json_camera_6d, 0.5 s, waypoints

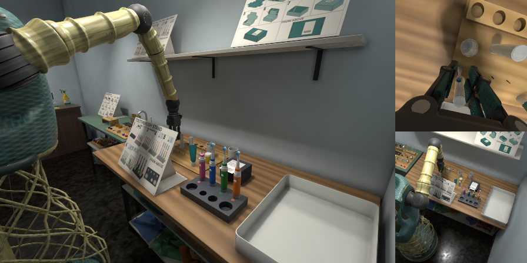R -150 37 1243, 3 95 33, 69 22 -69, 26. Base. Camera 1335, -2 -95 -32
{"arm": {"position": [-0.150, 0.037, 1.243], "rotation": [0.723, -0.242, 0.647, 0.690, 0.219, -0.689], "gripper": 0.026}, "base": [0.000, 0.000, 0.000]}

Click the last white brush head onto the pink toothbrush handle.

{"arm": {"position": [-0.149, 0.090, 1.261], "rotation": [0.723, -0.242, 0.647, 0.691, 0.219, -0.689], "gripper": 0.026}, "base": [0.000, 0.000, -0.001]}
